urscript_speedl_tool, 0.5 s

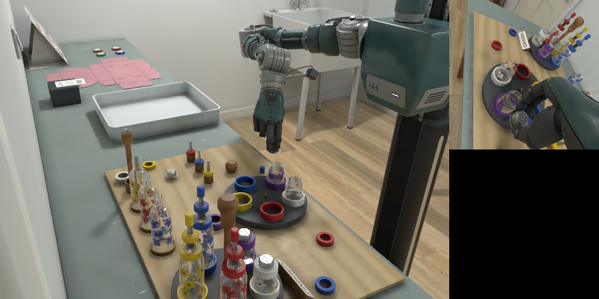R 132 492 967, 0 100 1, -16 1 -99, 20, tips 15 29 124, 24 63 125, 6 64 125, -10 41 56, -22 41 51. Base. Camera 621, 0 47 88, 100 0 0

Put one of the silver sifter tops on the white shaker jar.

speedl(in_tool([0.097, 0.183, -0.022, 0.00, 0.00, 0.00]), a=5)
rq_move(241)
set_thumb([0.000, 0.000, 0.000])
set_index([0.000, 0.000, 0.000])
set_middle([0.000, 0.000, 0.000])
set_ring([0.000, 0.000, 0.000])
set_little([0.000, 0.000, 0.000])
set_base([0.000, 0.000, 0.000])
